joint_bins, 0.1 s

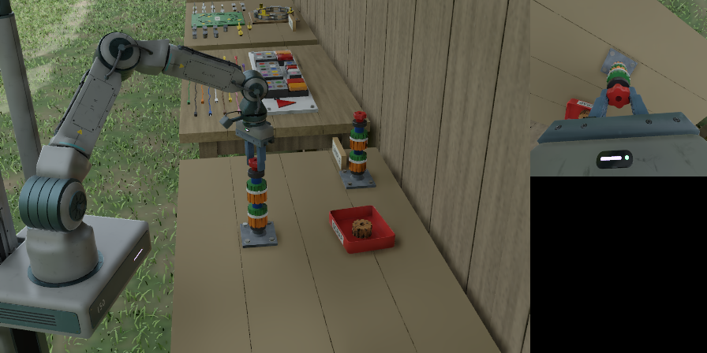R joints -88 49 -54 86 42 66 155, 383 477 235, 0 0 -100, -79 62 0, 37. Torso joints 593. Base. Camera 787 -1048 1006, -21 86 -46, 97 23 -3

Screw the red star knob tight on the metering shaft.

128 128 128 128 128 128 128 0 128 128 128 128
